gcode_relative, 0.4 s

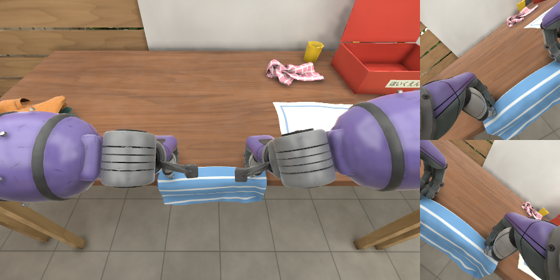R 454 -102 15, 1 0 -100, 100 9 1, 0, tips 15 40 123, 21 53 125, 4 54 125, -12 50 122. L 454 93 16, 0 0 -100, -100 0 0, 6, tips 15 -36 125, 21 -57 125, 4 -58 126, -13 -58 121. Base. Head 0 49. Camera 190 0 427, 66 0 -75, 0 -100 0

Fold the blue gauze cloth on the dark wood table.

T1 G91 G1 X0.0 Y0.0 Z0.0 A0.0 B0.0 C0.0 S2.0
T2 G91 G1 X0.0 Y0.0 Z0.0 A0.0 B0.0 C0.0 S8.7
